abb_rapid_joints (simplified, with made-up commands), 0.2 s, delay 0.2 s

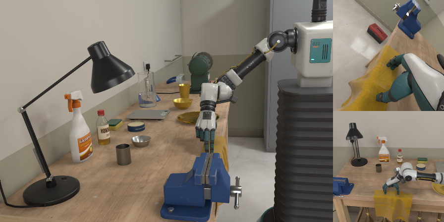R joints 4 51 101 45 -63 9, 473 -465 895, 1 0 -100, 100 0 1, 75, tips 17 3 126, 24 93 126, 7 92 125, -9 40 60, -21 40 54. Torso joints 369. Camera 1642 -343 1362, -94 -24 -26, -23 97 -6
MoveAbsJ [4.3,50.5,100.8,45.4,-62.8,9.4], v10, fine, tool0;
g_MoveTo 75.1;
Set_thumb [16.6,2.5,125.6];
Set_index [23.5,93.2,126.1];
Set_middle [6.6,92.1,125.3];
Set_ring [-9.5,40.3,60.0];
Set_little [-21.0,39.8,54.4];
Set_torso [369.5];

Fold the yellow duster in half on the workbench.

MoveAbsJ [6.1,55.3,90.9,51.8,-57.6,0.8], v200, fine, tool0;
g_MoveTo 77.1;
Set_thumb [15.3,0.8,124.8];
Set_index [23.5,94.2,125.8];
Set_middle [6.6,91.8,125.6];
Set_ring [-9.7,41.5,61.5];
Set_little [-21.1,39.9,55.9];
